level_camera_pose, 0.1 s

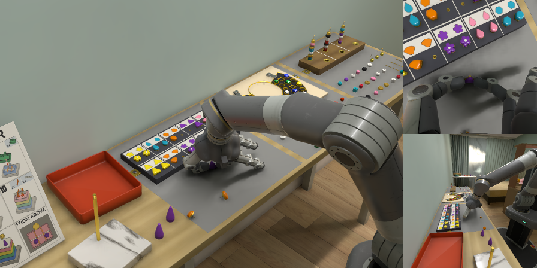R 73 931 1123, -3 91 41, 96 -9 26, 17, tips 0 -22 158, 30 124 157, 0 18 160, -30 124 157. Base. Camera 939, 3 59 81, 100 -5 0
R518733531497591541596491526017t500500500i500500500m500500500r500500500 B500500500

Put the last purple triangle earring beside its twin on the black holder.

R518733531497591541596491526014t500501499i500495504m500497498r500494505
